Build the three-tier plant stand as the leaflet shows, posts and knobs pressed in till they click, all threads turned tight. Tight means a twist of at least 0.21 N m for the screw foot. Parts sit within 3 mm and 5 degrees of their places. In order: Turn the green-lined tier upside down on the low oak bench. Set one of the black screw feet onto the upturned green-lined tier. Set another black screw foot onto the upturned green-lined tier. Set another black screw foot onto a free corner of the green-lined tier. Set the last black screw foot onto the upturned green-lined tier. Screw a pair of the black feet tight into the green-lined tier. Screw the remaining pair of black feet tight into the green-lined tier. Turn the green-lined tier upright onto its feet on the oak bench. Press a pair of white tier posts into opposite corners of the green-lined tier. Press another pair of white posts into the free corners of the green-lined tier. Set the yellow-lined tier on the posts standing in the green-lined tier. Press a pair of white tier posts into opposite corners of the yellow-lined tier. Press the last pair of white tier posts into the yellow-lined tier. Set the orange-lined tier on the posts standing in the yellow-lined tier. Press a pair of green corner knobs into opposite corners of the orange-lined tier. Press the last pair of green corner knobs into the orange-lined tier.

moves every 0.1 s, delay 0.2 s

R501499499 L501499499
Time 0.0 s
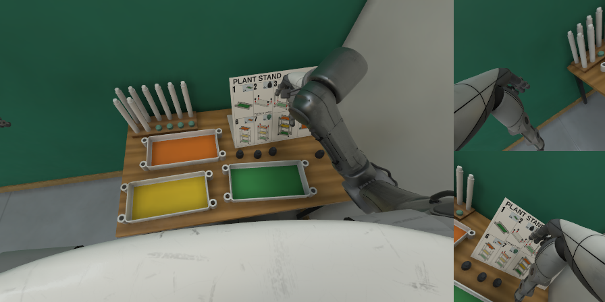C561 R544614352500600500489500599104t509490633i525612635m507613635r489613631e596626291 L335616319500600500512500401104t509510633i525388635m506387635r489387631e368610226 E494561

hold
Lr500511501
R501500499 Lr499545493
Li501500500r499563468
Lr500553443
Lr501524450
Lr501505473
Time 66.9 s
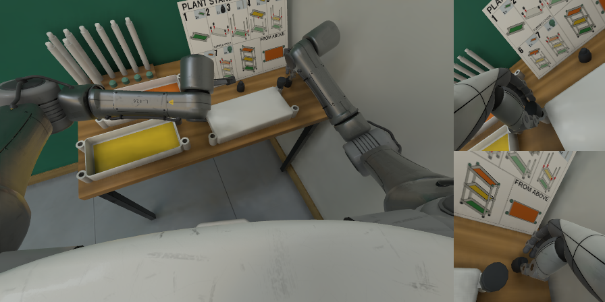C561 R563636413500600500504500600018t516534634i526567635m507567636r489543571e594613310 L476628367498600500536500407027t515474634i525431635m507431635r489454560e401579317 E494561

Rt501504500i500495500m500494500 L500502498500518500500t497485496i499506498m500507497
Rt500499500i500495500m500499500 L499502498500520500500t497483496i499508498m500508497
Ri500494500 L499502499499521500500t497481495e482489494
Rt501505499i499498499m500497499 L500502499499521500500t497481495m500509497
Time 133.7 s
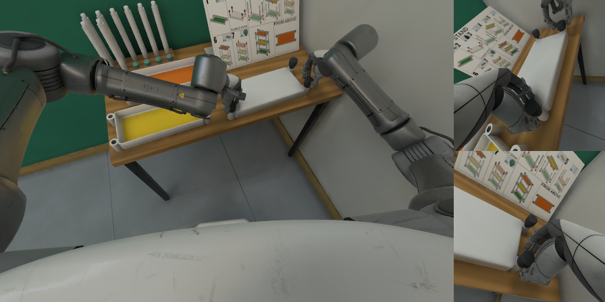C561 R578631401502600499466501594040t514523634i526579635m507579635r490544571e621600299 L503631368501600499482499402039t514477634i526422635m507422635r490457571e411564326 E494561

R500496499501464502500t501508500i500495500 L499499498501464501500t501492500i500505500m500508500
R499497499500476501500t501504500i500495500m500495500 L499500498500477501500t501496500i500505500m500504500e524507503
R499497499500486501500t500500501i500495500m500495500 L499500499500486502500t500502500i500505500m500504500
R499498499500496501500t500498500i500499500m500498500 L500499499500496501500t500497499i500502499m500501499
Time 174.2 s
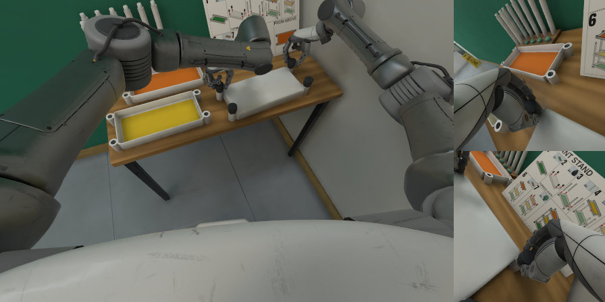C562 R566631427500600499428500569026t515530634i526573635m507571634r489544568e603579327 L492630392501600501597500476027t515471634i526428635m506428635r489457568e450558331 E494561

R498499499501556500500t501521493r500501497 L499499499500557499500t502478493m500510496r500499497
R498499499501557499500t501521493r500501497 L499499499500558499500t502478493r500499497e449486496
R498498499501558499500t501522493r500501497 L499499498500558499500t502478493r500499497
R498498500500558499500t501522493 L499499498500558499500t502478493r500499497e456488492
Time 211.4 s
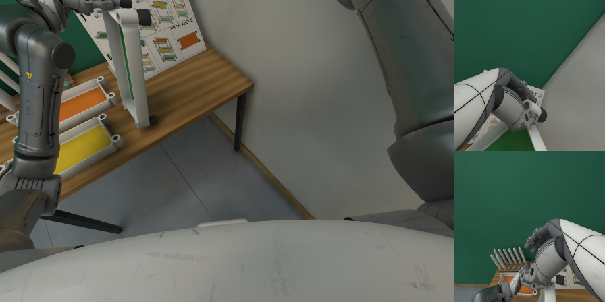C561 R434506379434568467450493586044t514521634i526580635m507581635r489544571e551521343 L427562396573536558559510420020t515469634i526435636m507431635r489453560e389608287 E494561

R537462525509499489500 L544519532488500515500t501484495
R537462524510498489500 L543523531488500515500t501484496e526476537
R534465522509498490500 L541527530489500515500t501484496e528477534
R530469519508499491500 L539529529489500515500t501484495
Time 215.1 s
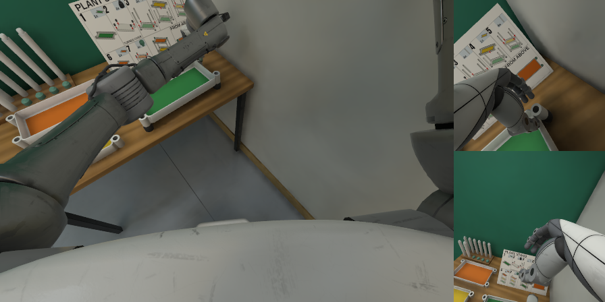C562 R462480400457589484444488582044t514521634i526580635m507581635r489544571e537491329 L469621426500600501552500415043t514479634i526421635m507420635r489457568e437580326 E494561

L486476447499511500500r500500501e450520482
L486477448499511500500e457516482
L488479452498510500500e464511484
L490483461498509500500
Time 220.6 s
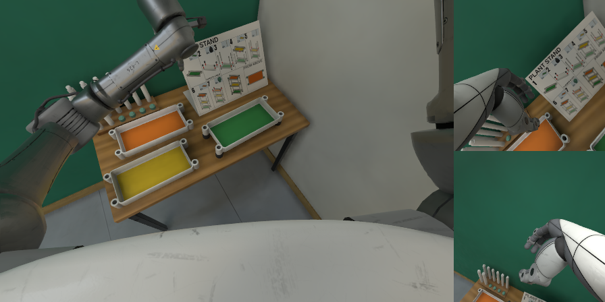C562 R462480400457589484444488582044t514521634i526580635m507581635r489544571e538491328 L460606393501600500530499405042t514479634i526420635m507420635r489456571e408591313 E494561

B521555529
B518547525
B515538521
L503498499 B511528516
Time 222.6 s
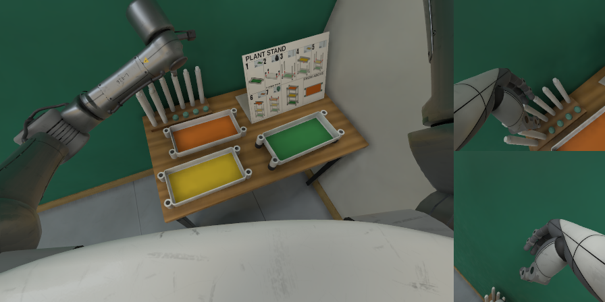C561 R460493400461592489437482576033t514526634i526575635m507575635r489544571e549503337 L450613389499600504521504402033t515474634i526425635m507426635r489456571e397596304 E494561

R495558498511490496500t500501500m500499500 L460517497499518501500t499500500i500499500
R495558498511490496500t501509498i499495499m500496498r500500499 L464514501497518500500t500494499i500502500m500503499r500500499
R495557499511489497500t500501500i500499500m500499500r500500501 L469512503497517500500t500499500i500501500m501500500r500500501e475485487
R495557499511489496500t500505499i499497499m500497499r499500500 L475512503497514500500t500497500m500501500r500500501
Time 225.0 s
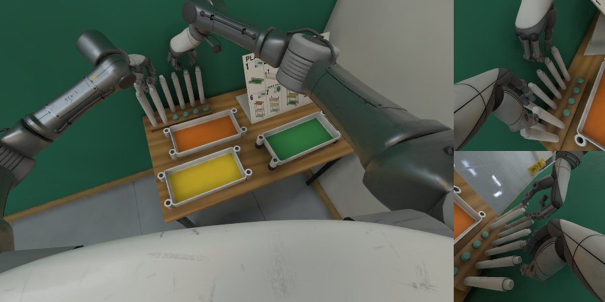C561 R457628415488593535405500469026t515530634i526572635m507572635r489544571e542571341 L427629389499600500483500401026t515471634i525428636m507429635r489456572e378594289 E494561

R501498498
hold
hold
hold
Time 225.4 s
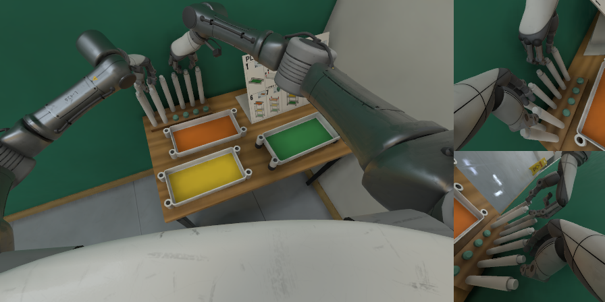C561 R457629415488593536405500469026t515530634i526572635m507572635r489544571e542571341 L427629389499600500483500401026t515471634i525428636m507429635r489456572e377594289 E494561

hold
R502498497
hold
R502498497
hold
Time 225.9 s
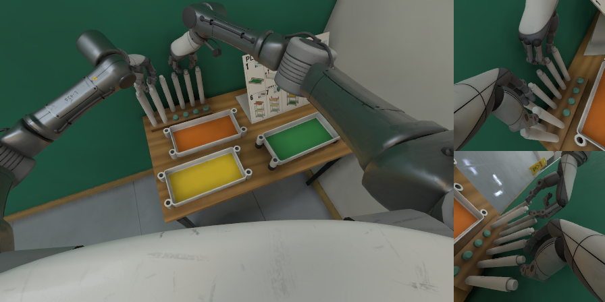C561 R457629415488593536405500469026t515530634i526572635m507572635r489544571e542571341 L427629389499600500483500401026t515471634i525428636m507429635r489456572e377594289 E494561

hold
hold
R501505499 L501505499
R501512499 L501512499
R500517498499500500500 L501518499
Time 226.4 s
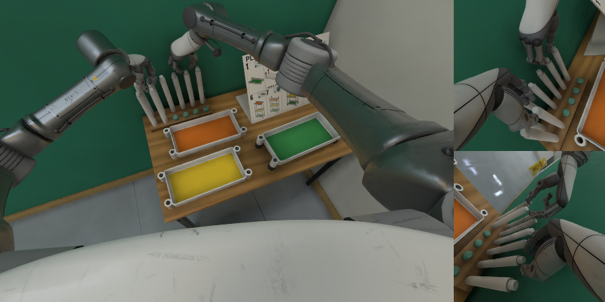C561 R457630415488593536405500470026t515530634i526572635m507572635r489544571e542572341 L427629389499600500483500401026t515471634i525428636m507429635r489456572e377594289 E494561

R500516498t500503500i500498500m500499500 L500518499t500498500i500504499m500501500
R501514498t501506500i500495500m500495500 L501516498t501495500i500507499m500504500
R501511497 L501511498t501495500
R501505498t501505500i500495500m500495500 L501506499t501495500i500504500m500504500
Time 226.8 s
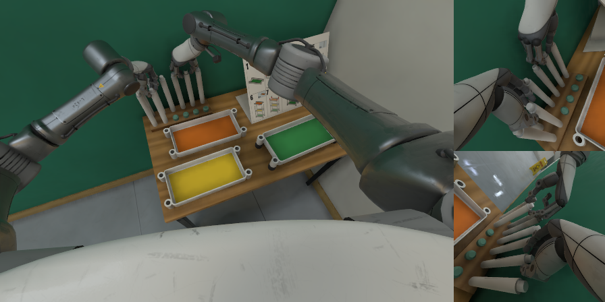C561 R457636415488593535405500469024t515531634i526571635m507571635r489544571e539574339 L427636389499600500483500401024t515470634i525430635m507429635r489456572e379597287 E494561

R501501498t500501500i500499500m500499500 Lt500501500i500499500m500504500
Rt501511497i499495499m500496498r500500499 Lt500494498i500502499m500502499r500500499
Rt502522492i498491497m500491496r500500497 L501500499500500501500t502483494i499507497m499506497r500500497
R502500498t503529488i498487495m499487494 Lt502478493i498509497m499507496
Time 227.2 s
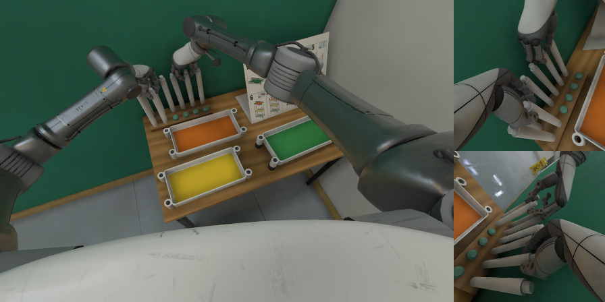C561 R456639415488593535405500469017t516534635i526567636m507568635r489544571e536575339 L427639389499600500483500401018t516468634i526434635m507433635r489456572e379598287 E494561

Rt503527489r500500497 Lt502481494m499508497r500500497
Rt503527489i497486495m499486494r500500497 L501499499t501482494r500500497
R501498498t502526490r500500497 L501498499t501482494i499510497m500509497r500500497
R501490498t502526490i497485495r500500497e499492503 L501490499t501481494r500500497
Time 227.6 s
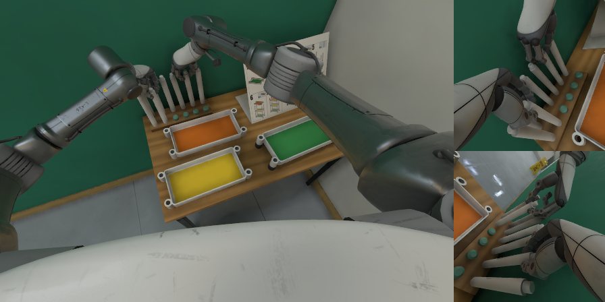C561 R457639415488593535405500469014t516537634i526567635m506567635r489544567e536575338 L427639389498600500483500401015t516465634i525434635m506433635r489456568e379598287 E494561

R502480498t502526489r500501497 L501480499t501481493m500509496r500499497
R504472498t502526489r500501497 L503472499500501500500t501480493r500499497
R508471496500502500500t502527489r500501497 L507471497500503500500t501480493m500510496r500499497
R517476493500506500500t502526490r500501498 L518476494500506500500t501479493i498510497r500499497
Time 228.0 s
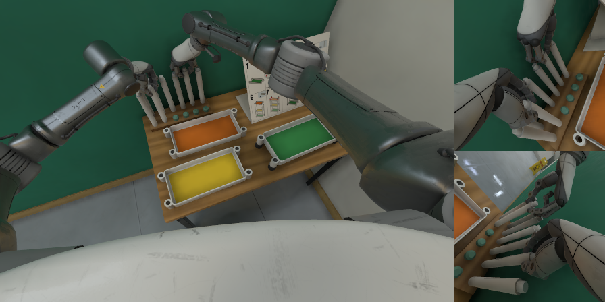C561 R457633415489593535405500470014t516536634i526567635m506567635r489544563e540571340 L427632388498600500482500402014t516464634i526435635m506433635r489456564e378596288 E494561

R529483490500510500500t502526490r500501498 L530483491500510500500t501479492
R542490487500514500500t502526490r500502499 L544489488500515500500t501478492i498511496m500511495r500499498
R551494484499516501500t502526489 L552491486500519500500t501478492r500499499
R554495482499518501500t502526489 L556493484499520500500t501477492
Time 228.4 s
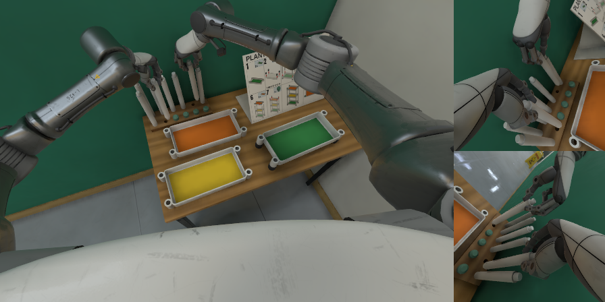C561 R467625412494593537402501482014t516536634i526567635m506567635r489546561e560571342 L438625386498600501469500405014t516464634i526435635m507433635r489454561e379593291 E494561

R555495482499519501500t501526489 L556493483499520500500t502475490i497512495m499512494
R554495483499519500500t501526490 L557493483500520500500t502475490
R555496484499519500500t501526490 L556493484500521499500t502475490
R555496484500519500500t501526490 L556493484500521499500t501475490
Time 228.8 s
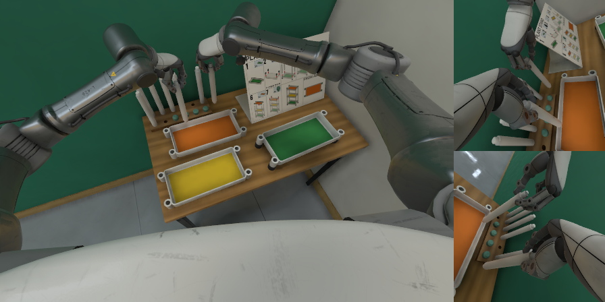C561 R487624406501593537400499505014t516536634i526567635m506567635r489547560e580574339 L458623380498600501447499415014t516464634i526436635m507433634r489454560e384593296 E494561

R555496483500519500500t501526490 L556493484499520499500t501475491
R555495483499519500500t501526490 L556493483500520500500t501475491
R555496484499519500500t501526490 L556493483500520500500t501475491
R554496484499520500500t501527490 L556493484500520499500t501475490
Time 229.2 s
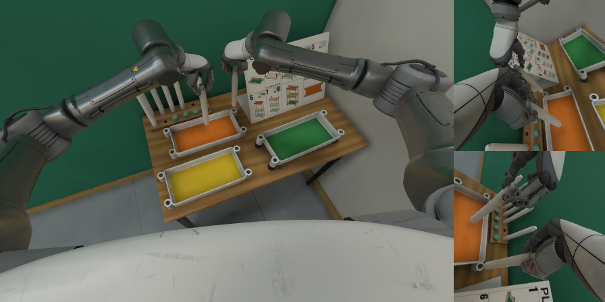C561 R512622399511593534406499534014t516536634i526566635m506567635r489547560e605578327 L484620374498600501422499437014t516464634i526435635m507433634r489454560e396591307 E494561

R554495484499520500500t501527490e534498475 L555493484499520499500t501475490
R555495484499519500500t501527490 L555493484500521499500t501475490
R555495484499519500500t501527489 L555493483500520500500t501475490
R554496484499519499500t500527489 L555492483500520500500t501475490
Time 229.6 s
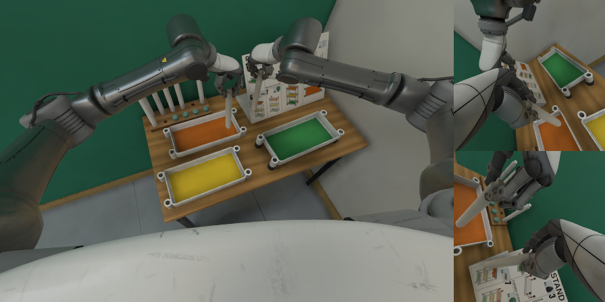C561 R535620393519594529419498559014t516536634i526566635m506567635r489547560e620578316 L507618368499600501407499462014t516464634i526435635m507433634r489454560e410588316 E494561

R554496485499520499500t500527489 L554493484500520499500t501475490
R554495485499520499500t500526489 L549495485500518499500t501476491
R554495484499519500500t500526489 L542498487500515499500t501476491
R554495484499519500500t500526489 L525506491500510499500t501476490
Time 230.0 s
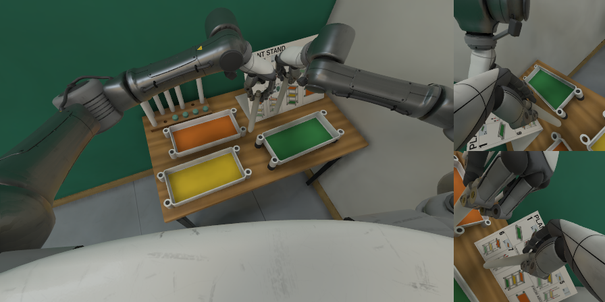C561 R555619388525594523435499576014t516536634i526566635m506567635r489547560e629576307 L526616363499600502401499486014t516464634i526435635m507433634r489454560e423585322 E494561

R554495484499519499500t500526490 L510513496t500475490
R554495484499519499500t500526490e520481473 L500511499t500476490
R554495484500519499500t500526490e519477473 Lt500476491
R555495484500520500500t500526490 Lt500476491
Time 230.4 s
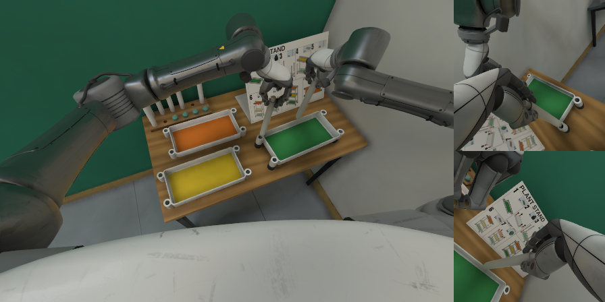C561 R580617381530594514461499592014t516536634i526566635m506567635r489547560e642569292 L536620360500600501400500498014t516464634i526435635m507433634r489454560e433584324 E494561

R555494484499519500500t499526490 Lt500476491
R555494484499519500500t499526490 Lt500475490
R553495484499519499500t499526490 Lt500475490
R548497485499517499500t499526490 Lt500476490
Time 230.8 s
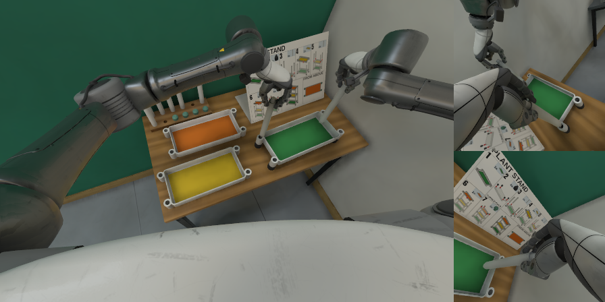C561 R603615375532595504487500599014t516536634i526566635m506567635r489547560e649558280 L536620360500600501400500498014t516464634i526435635m507433634r489454560e433585324 E494561

R541500488500515499500t499526490 Lt500476490
R526507492500509499500t499526490 Lt500476490
R510513496500504499500t499526490 Lt500476491m500512495
R501510498t499526490 Lt500476491
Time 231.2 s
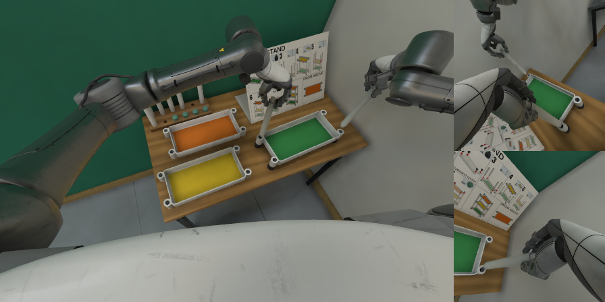C561 R620616370532595497507500600014t516536634i526566635m506567635r489547560e651551273 L535620360500600501400500498014t516464633i526435635m507433634r489454560e433585324 E494561

R499504499t499526490 Lt500476491
Rt499526490 Lt500476491m499512495
Rt499526490 Lt499475491
Rt498526490 Lt499475491
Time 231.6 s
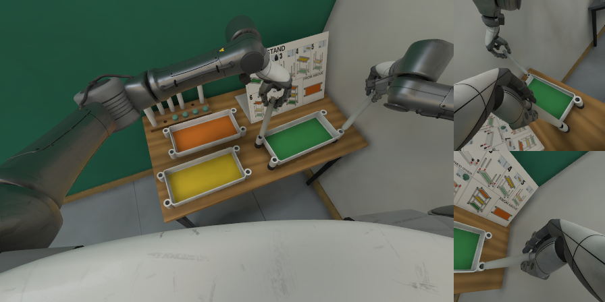C561 R620619370533594497508500600014t516536634i526566635m506567635r489547560e651553273 L535620360500600501400500498014t516464633i526435635m507433634r489454560e433585324 E494561

Rt498526490 Lt499476491
R498499499t498526490 L498499499t499476491
R497499500t498526490 L497499498t499476491
Rt498526490 Lt499476491
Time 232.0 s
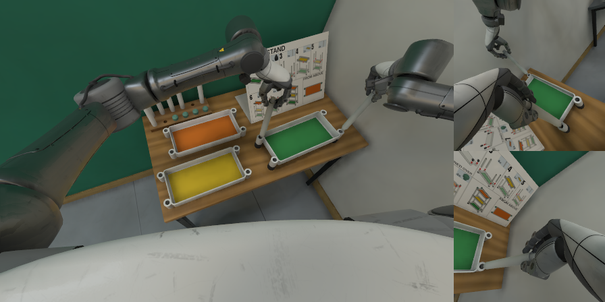C561 R620619370533594497508500600014t516536634i526566635m506567635r489547560e651554273 L535620360500600501400500498014t516464634i526435635m507433634r489454560e432585324 E494561

Rt498526490 Lt499476491
Rt498526490 Lt499476491
Rt498526490 Lt499476491
R499499498t498526490 Lt499476491
R498501497t497526490 L498499500t499476491
R498503495t497526490 L497500500t499476491
R498504496t497526490 L497502499t499476491
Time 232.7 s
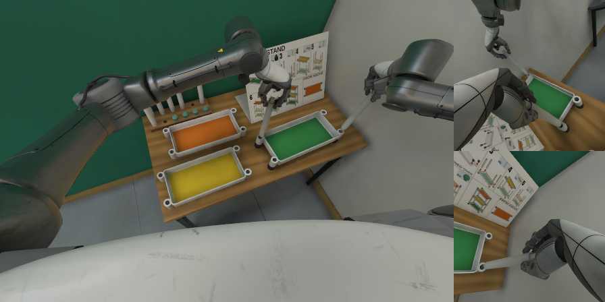C561 R620619370533594497508500600014t516536634i526566635m506567635r489547560e651554273 L535620360500600501400500498014t516464634i526435635m507433634r489454560e432585324 E494561

R499505498t497526490 L498504498t499476491
R499505499t497526490 L499505499t499476491
R500504499t497526490 L499505499t498476491
R499504499t497526490 L499505499t498476491
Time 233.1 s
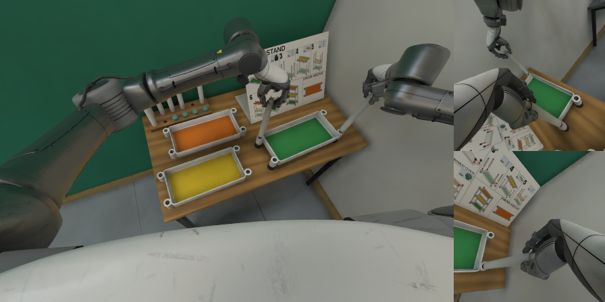C561 R620622369533594497508500600014t516536634i526566635m506566635r489547560e651556273 L534621360500600502400500498014t516464634i526435635m507433634r489454560e432586323 E494561

R499504499t497526490 L499504498t498476491
Rt497526490 L499502499t498476491
R499500498t497526490 Lt498476491
Rt496526490 Lt498476491
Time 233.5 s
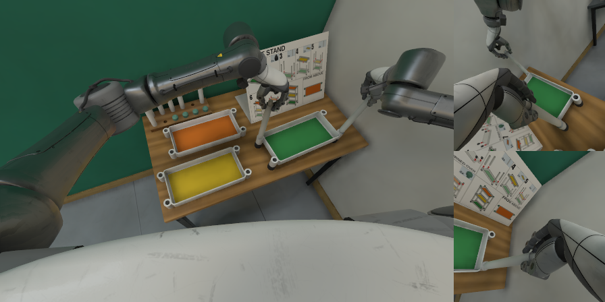C561 R620624369533594497508500600014t516536634i526566635m506566635r489547560e651557273 L534624360500600501400500498014t516464634i526435635m507433634r489454560e432587323 E494561

Rt496526490 Lt498476491
R499499499t497529488i497484494m500486494 L499500498t499473489i497514495m500513494
R500502498t497532486i497482493m500485493 L499503498t499470487i497515494m499515493
R500506497t498532486 L498506498t499470487i497516494
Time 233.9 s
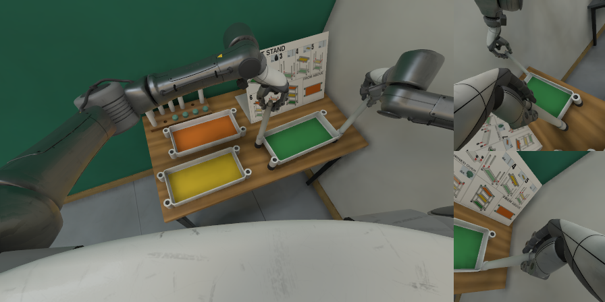C561 R619624369533594497508500600014t516536634i525566635m506566635r489547560e651557273 L534624360500600501400500498014t516464634i525435635m507433634r489454560e432587323 E494561

R499508497t497532486 L498508498t499470487
R499508498t497532486 L498509498t499470487
R500512498t497532486 L499512499t499470487
R501515499t497532486m500485493 L499515501t499470487
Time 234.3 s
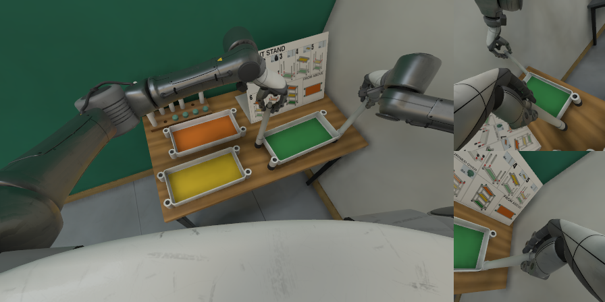C561 R620626369533594498508500600014t516536634i526566635m506566635r489547560e651559273 L534626360500600502400500498013t516464633i525435635m506433634r489454560e432588323 E494561

R501518499t504534485i497483494 L499517501t503469486i498515494
R501520499t504534485m500485493 L499518501t503469486m500514494
Rt504534485 L499518501t503468486
Rt504534485 Lt503469486
